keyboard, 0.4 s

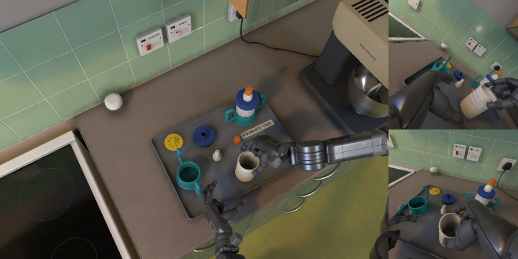R 139 1025 397, -43 88 -20, -43 0 90, 40, tips 14 9 124, 15 82 125, 6 45 63, -10 42 57, -22 42 51. L 73 1063 305, 48 31 82, 87 0 -50, 88, tips 15 5 125, 23 -98 126, 6 -98 125, -10 -40 66, -21 -39 60. Base. Camera 1137, -3 90 44, 100 3 0

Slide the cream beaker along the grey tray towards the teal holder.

R> a28 f6 s28 q4 x15 thumb 0 -2 0 index 0 2 1 ring 0 1 -1 L> x1
